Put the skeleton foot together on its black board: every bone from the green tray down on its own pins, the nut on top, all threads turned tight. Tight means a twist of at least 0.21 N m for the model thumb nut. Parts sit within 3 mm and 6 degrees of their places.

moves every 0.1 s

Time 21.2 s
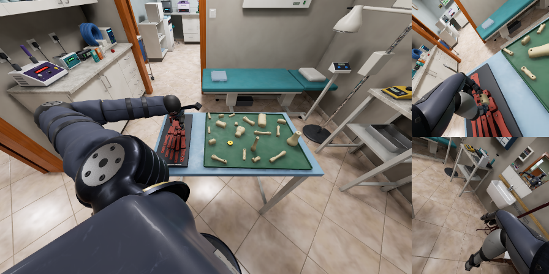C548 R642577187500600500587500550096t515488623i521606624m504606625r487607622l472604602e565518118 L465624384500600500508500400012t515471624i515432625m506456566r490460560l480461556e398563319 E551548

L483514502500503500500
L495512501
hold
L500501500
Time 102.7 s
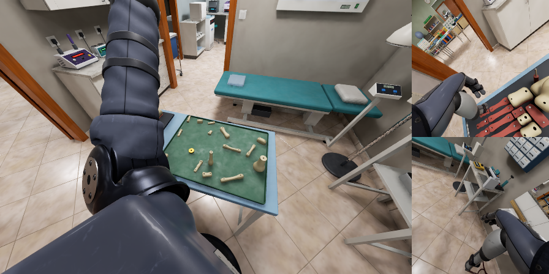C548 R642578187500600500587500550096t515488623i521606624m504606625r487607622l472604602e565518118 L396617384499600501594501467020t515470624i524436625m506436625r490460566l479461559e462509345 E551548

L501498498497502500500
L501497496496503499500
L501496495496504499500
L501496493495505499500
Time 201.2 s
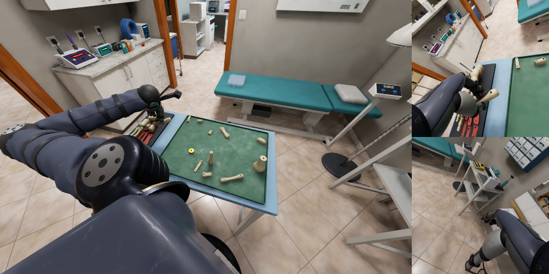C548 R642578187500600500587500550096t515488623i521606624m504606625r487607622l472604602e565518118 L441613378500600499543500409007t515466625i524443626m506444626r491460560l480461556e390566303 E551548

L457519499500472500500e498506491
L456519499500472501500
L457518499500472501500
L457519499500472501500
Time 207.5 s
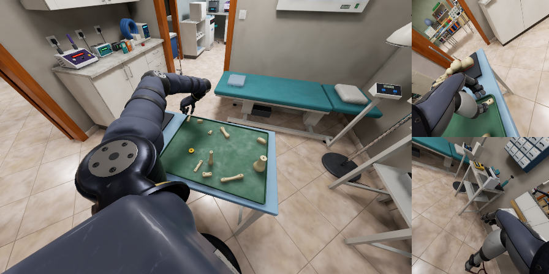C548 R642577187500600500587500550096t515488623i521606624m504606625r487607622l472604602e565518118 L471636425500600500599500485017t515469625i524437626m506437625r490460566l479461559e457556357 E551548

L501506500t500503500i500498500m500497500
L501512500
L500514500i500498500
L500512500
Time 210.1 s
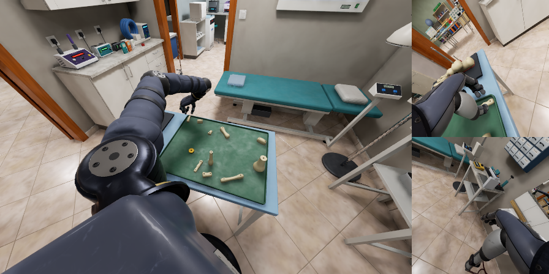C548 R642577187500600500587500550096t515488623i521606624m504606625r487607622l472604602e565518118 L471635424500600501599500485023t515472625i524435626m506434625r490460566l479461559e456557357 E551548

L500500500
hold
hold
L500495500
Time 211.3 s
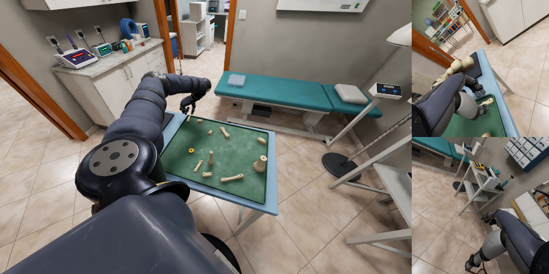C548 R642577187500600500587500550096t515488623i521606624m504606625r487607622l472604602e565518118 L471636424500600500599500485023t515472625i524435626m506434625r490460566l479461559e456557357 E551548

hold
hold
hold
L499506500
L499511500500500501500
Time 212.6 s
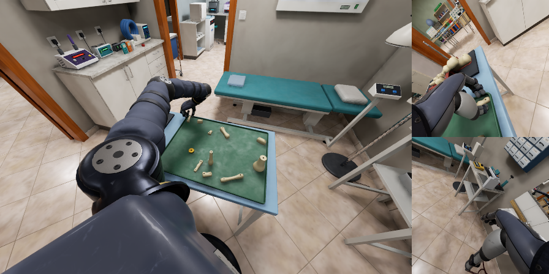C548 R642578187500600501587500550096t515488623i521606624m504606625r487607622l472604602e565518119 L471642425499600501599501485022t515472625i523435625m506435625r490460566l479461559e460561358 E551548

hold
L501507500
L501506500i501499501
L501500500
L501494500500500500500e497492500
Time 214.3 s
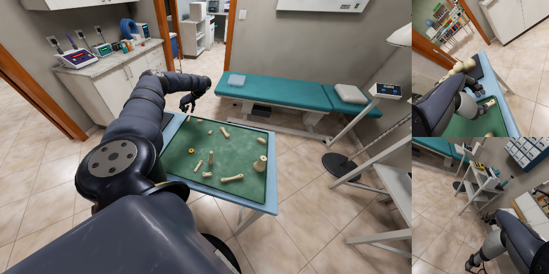C548 R642578187500600500587500550096t515488623i521606624m504606625r487607622l472604602e565518118 L471632424500600500599500485023t515472625i523435626m506434625r490460566l479461559e455555357 E551548

L500502500
L500509500
L500512500
L500511500
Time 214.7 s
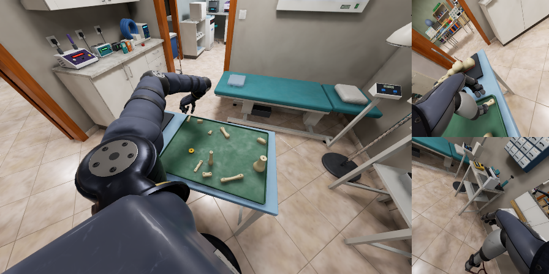C548 R642577187500600500587500550096t515488623i521606624m504606625r487607622l472604602e565518118 L471634425500600500599500485023t515472625i523435626m506434625r490460566l479461559e456557357 E551548

L500506500
L500502500
hold
hold
L500506500
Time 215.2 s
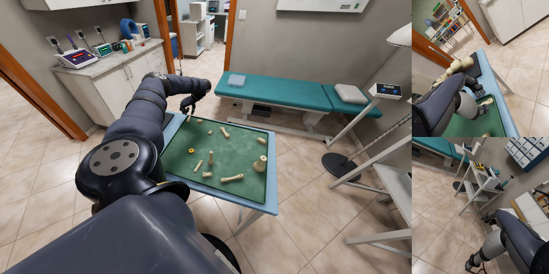C548 R642577187500600500587500550096t515488623i521606624m504606625r487607622l472604602e565518118 L471636425500600500599500485023t515472625i523435626m506434625r490460566l479461559e457558357 E551548

L500511500
L500513500
L500511500
L500510500
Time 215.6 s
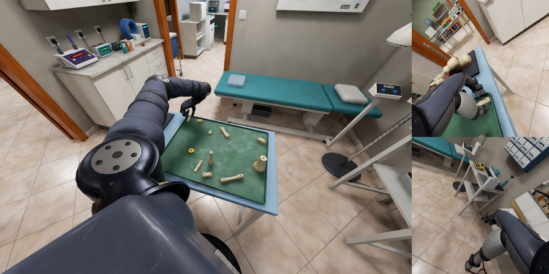C548 R642577187500600500587500550096t515488623i521606624m504606625r487607622l472604602e565518118 L471641424500600500599500485023t515472625i523435626m506434625r490460566l479461559e459560357 E551548

L500509500
hold
L502508500i501498500
hold
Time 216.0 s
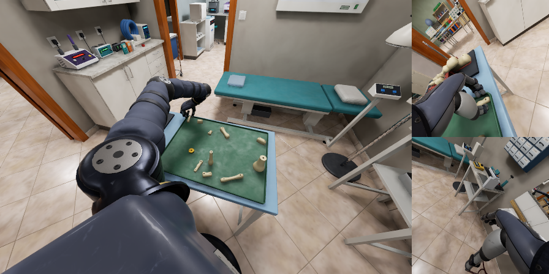C548 R642578187500600501587500550096t515488623i521606624m504606625r487607622l472604602e565518119 L471642425499600501599501485022t515472625i523436625m506434625r490460566l479461559e459561358 E551548

L502508500499500499500
L501507500
hold
L501506501
L501500500
L501494500500500500500e498492501
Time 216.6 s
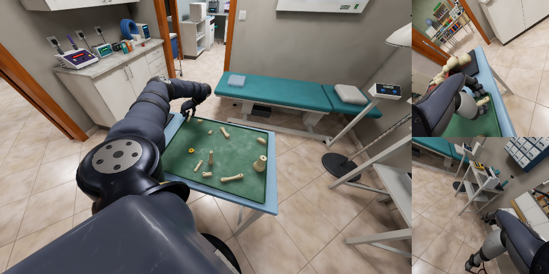C548 R642578187500600500587500550096t515488623i521606624m504606625r487607622l472604602e565518119 L471641425499600501599501485023t515472625i524434625m506434625r490460566l479461559e459561358 E551548

L500489501i500500501
L499485500
L498486499499500499500i500501500
L500488499
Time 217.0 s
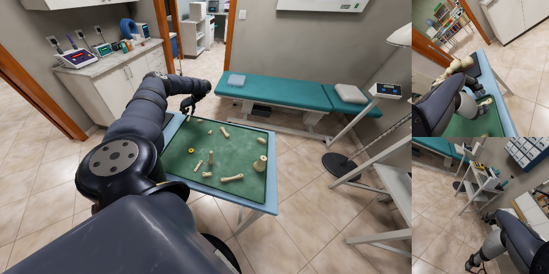C548 R642577187500600500587500550096t515488623i521606624m504606625r487607622l472604602e565518118 L471637425499600501599501485023t515472625i524434626m506434625r490460566l479461559e457557357 E551548

L500494500
hold
hold
hold
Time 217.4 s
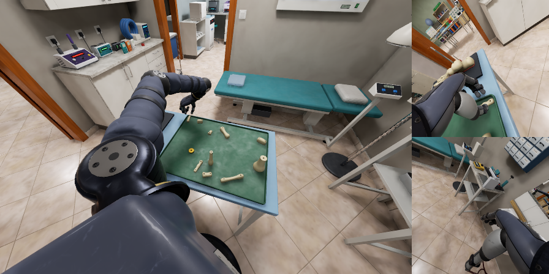C548 R642577187500600500587500550096t515488623i521606624m504606625r487607622l472604602e565518118 L471635424500600500599500485023t515472625i524435626m506434625r490460566l479461559e456556357 E551548

L501497497500501502500t500497500i500501500m500501500
L501495494501501505500t500498500m500502500
L501495492501501507500
L501496490501501509500
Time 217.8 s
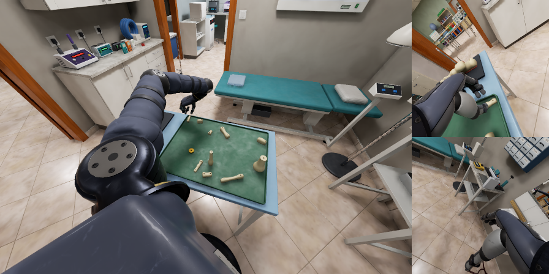C548 R642577187500600500587500550096t515488623i521606624m504606625r487607622l472604602e565518118 L471633423495600501599505484020t515470625i524435626m506436625r490460566l479461559e456555357 E551548

L501497489502502510500
L501499489502502510500
L500505492501501507500
L500510495500501504500
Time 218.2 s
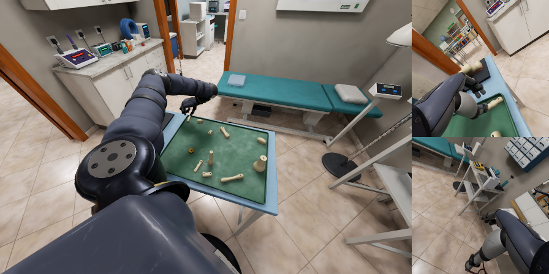C548 R642577187500600500587500550096t515488623i521606624m504606625r487607622l472604602e565518119 L471633418481598504596520482020t515470625i524436626m506436625r490460566l479461559e458555357 E551548

L500508498
hold
L500500500
hold
L500501500
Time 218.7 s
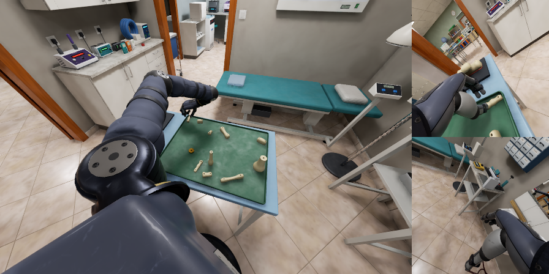C548 R642577187500600500587500550096t515488623i521606624m504606625r487607622l472604602e565518118 L471635418479598504596521481020t515470625i524436626m506436625r490460566l479461559e458556357 E551548

L500506500
L500512500501499500500
L500513500
L500512500500500500500
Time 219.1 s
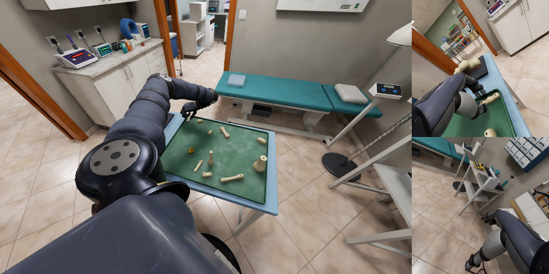C548 R642577187500600500587500550096t515488623i521606624m504606625r487607622l472604602e565518118 L471639418479598504596521483020t515470625i524436626m506436625r490460566l479461559e460559357 E551548

L500510499
L500509499
L500505500
hold
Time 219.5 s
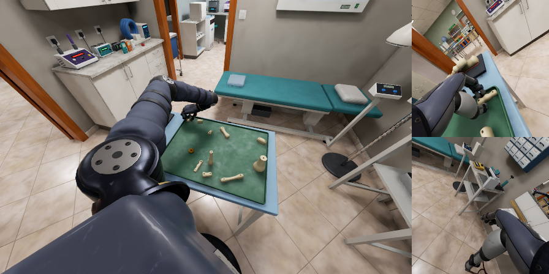C548 R642577187500600500587500550096t515488623i521606624m504606625r487607622l472604602e565518118 L471642418479598504596521482019t515470625i524436626m506436625r490460566l479461559e461561357 E551548

hold
Lt500494500i500506500m500505500
hold
Lt500494500i500506500m500505500
Lt500498500i499504500
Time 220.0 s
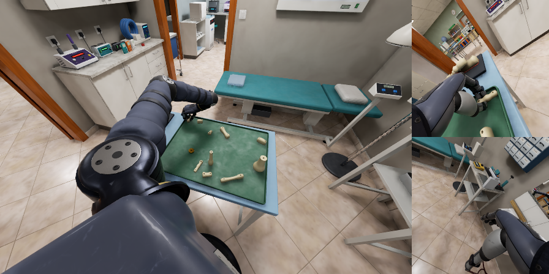C548 R642577187500600500587500550096t515488623i521606624m504606625r487607622l472604602e565518118 L471642418479598504596521482011t515466625i524441626m506440626r490460566l479461559e461561357 E551548

Lt500494498i499503499m500502499r500500499
Lt501491497i499504498m500503498r500500497l500500498
Ll501500497
Lt501491497i499505498m500505498r500500497
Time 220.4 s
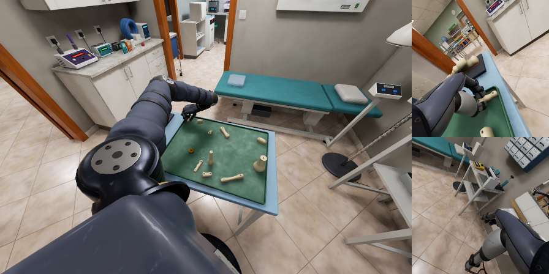C548 R642577187500600500587500550096t515488623i521606624m504606625r487607622l472604602e565518118 L471642418479598504596521482009t515465625i524441625m506440625r490460563l479461557e461561357 E551548

Li499505499r500500497l501499497
Lr500500497
hold
Lr500500498l501501501
Li500503499l501500501
Ll501500501
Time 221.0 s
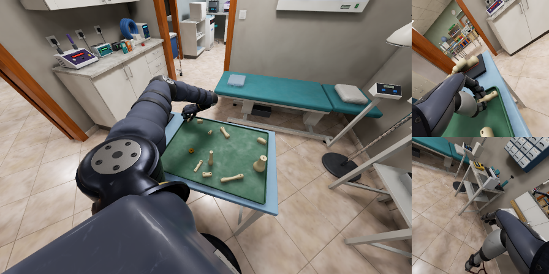C548 R642577187500600500587500550096t515488623i521606624m504606625r487607622l472604602e565518118 L471642418479598504596521482009t515465624i524442626m507441625r491460560l480461555e461561357 E551548

Ll501500501
Lt501491498i499504499
Lm500503499
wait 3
L499501500
hold
hold
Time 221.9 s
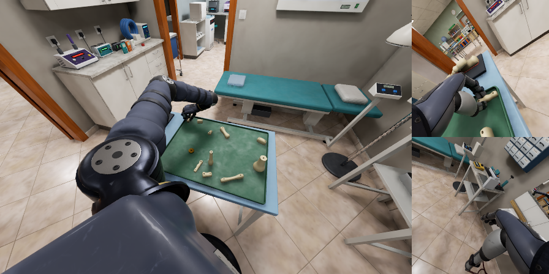C548 R642577187500600500587500550096t515488623i521606624m504606625r487607622l472604602e565518118 L471642418479598504596521482009t515464625i524441626m507440626r491460560l480461556e461561357 E551548

hold
L500499500
L500498500
L502497498
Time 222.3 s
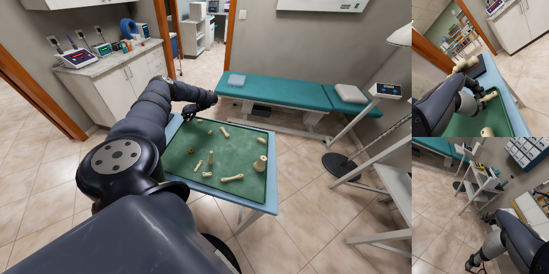C548 R642577187500600500587500550096t515488623i521606624m504606625r487607622l472604602e565518118 L471642418479598504596521482008t515464625i524442626m507440626r491460560l480461556e461560357 E551548

L505497495
L508498492e501495500
L509500490e501497500
L507502492e502498500
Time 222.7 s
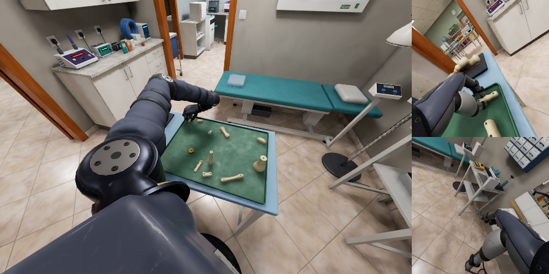C548 R642577187500600500587500550096t515488623i521606624m504606625r487607622l472604602e565518118 L474642415479598504596521482008t515464625i524442626m507440626r491460560l480461556e461559357 E551548

L504503495
L503502498
L501501499
hold
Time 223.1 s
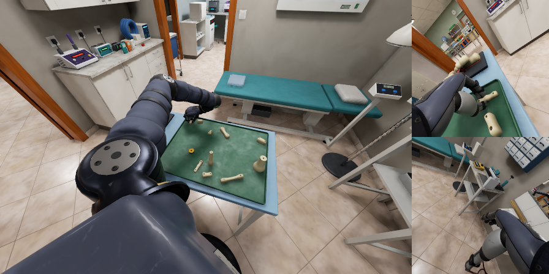C548 R642578187500600500587500550096t515488623i521606624m504606625r487607622l472604602e565518118 L475643413479598504596521482008t515464625i524442626m507440626r491460560l480461556e462559357 E551548

hold
Lt500496499i500502499m500502499
Lt500499500i500500501m500501500l500500501
Lt500502500i500498500m500498500l500500501
Lt500503500i500497500m500497500l501500500
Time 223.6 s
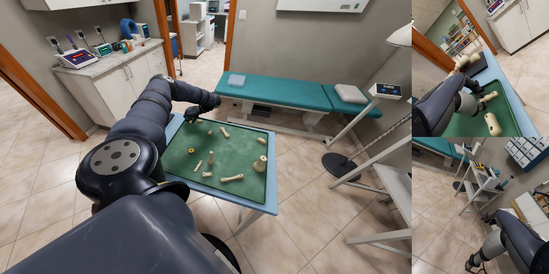C548 R642578187500600500587500550096t515488623i521606624m504606625r487607622l472604602e565518118 L475643413479598504596521482011t515466625i524440626m507439626r491460560l479461556e462559357 E551548

L500501500t500504499i500496499m500496499l501500500
Lt500507500i500493500m500494500r500500502l500500501
Lt500505500i500495500m500497500
Ll500500502
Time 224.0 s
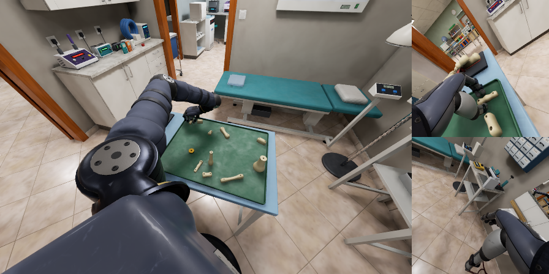C548 R642578187500600500587500550096t515488623i521606624m504606625r487607622l472604602e565518118 L475643413479598504596521482022t515471625i524434626m507434626r491460561l479461557e462560357 E551548

Lm499500500r500500502l500500502
Li500501500
Lt501502500r500500502
Lr499500502l500500501
L500497500
L500491500r500500502
L500487501500500499500r500500502
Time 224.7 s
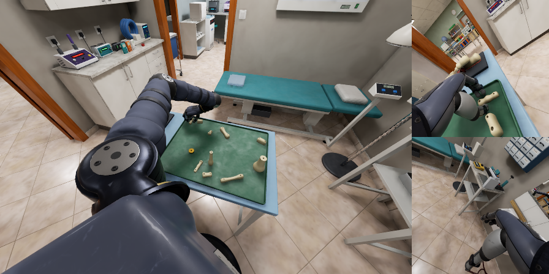C548 R642578187500600500587500550096t515488623i521606624m504606625r487607622l472604602e565518118 L475642413479598504596521482024t515473624i524435626m506434626r490460564l479461560e461559357 E551548

L500486503500500498500t500499500
L500485507499501494500
L500485513497502489500
L500491516497502487500
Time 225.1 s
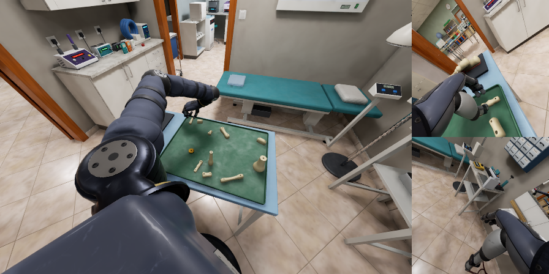C548 R642578187500600500587500550096t515488623i521606624m504606625r487607622l472604602e565518118 L475635416488599502597512481023t516472624i524435626m506434626r490460566l479461560e456556357 E551548

L500502513498501489500
L500507508499500493500
L500504503499500497500
L501501501
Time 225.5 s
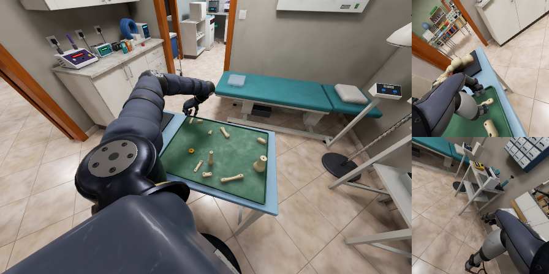C548 R642578187500600500587500550096t515488623i521606624m504606625r487607622l472604602e565518118 L476636420500600500598500480023t516472624i524435626m506434626r490460566l479461560e455556357 E551548

hold
hold
L499505500
L499511499501501500500
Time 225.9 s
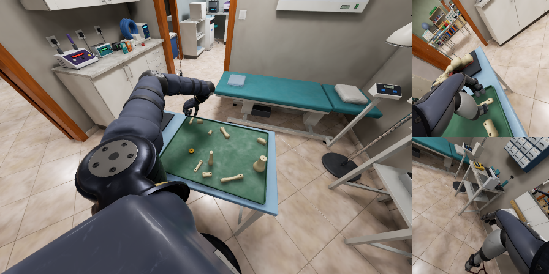C548 R642578187500600500587500550096t515488623i521606624m504606625r487607622l472604602e565518118 L476637420500600500598500479023t516472624i524435626m506434626r490460566l479461560e455556357 E551548

L500514499
L500512500
L500510500
L500509500
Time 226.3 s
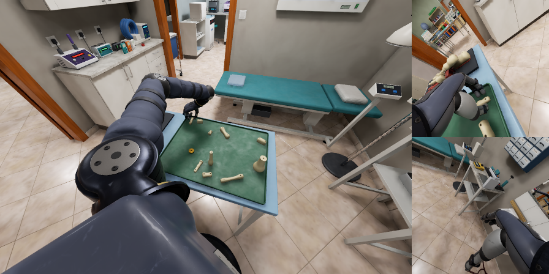C548 R642578187500600500587500550096t515488623i521606624m504606625r487607622l472604602e565518118 L476642420500600501598500479023t516472624i524435626m506434626r490460566l479461560e456559357 E551548

L500505500
hold
hold
Lt499496500i500506500m500505500
L500500500t499495500i500507500m500506500
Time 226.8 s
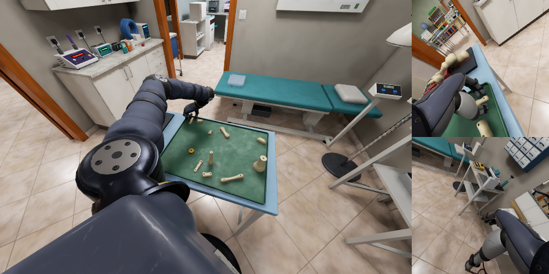C548 R642578187500600500587500550096t515488623i521606624m504606625r487607622l472604602e565518118 L476644420500600501598500479021t515471624i524436626m506435626r490460566l479461560e457560357 E551548

Li499508500m500506500
Lt500495500i499508499m500506499
Lt500495500i500508499m500506500
Lt501500500i500502499m500505500
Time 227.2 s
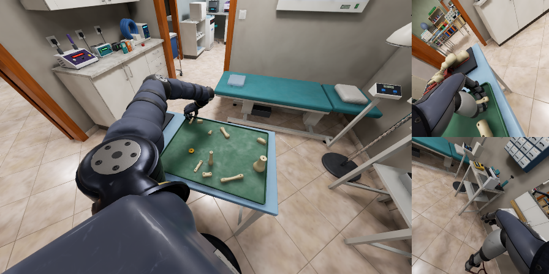C548 R642578187500600500587500550096t515488623i521606624m504606625r487607622l472604602e565518118 L476644420500600501598500479010t515468625i524443626m506441625r490460566l479461560e457560357 E551548

Lt501495498i499503498m500501499
Lt501490497i498504498m500502498r500499498l500500498
Lt501489497m500501498r500500497l501500497
Li499505499
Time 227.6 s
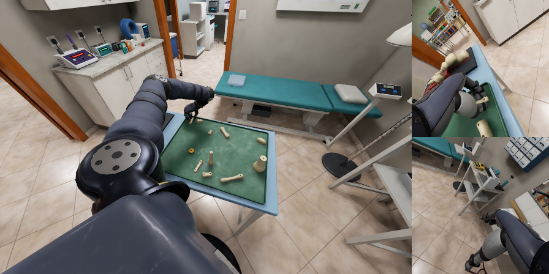C548 R642578187500600500587500550096t515488623i521606624m504606625r487607622l472604602e565518118 L476644420500600501598500479009t515467625i524444626m506443625r490460565l479461559e457560357 E551548

Lt501492498r500500497l501499497
Li499506498m500503499r500500497
hold
Lr500500498l501501500
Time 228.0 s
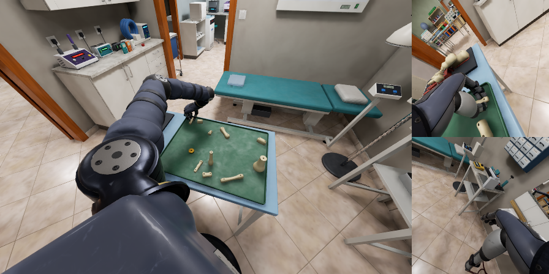C548 R642578187500600500587500550096t515488623i521606624m504606625r487607622l472604602e565518118 L476644420500600501598500479009t515467625i524444626m506442625r490460561l479460555e457560357 E551548

Li499503499
hold
hold
hold
Ll501500501
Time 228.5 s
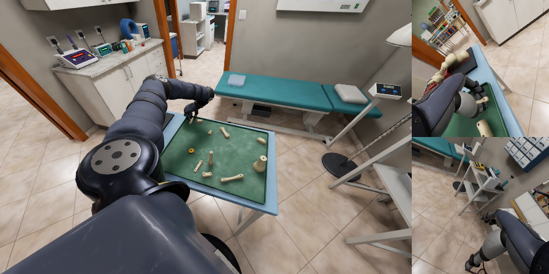C548 R642578187500600500587500550096t515488623i521606624m504606625r487607622l472604602e565518118 L476644420500600501598500479009t515467625i524443626m506442625r490460560l480461556e457560357 E551548

hold
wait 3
L500494500
L500489500
L499486499500501500500
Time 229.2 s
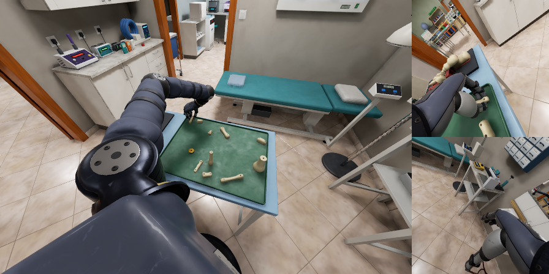C548 R642578187500600500587500550096t515488623i521606624m504606625r487607622l472604602e565518118 L476641420500600501598500479009t515467625i524443626m506442625r490460560l480461556e456559357 E551548

L498486497500503500500e490488499
L494488492500508500500e479488497
L490490486500513500500
L484490480500519500500
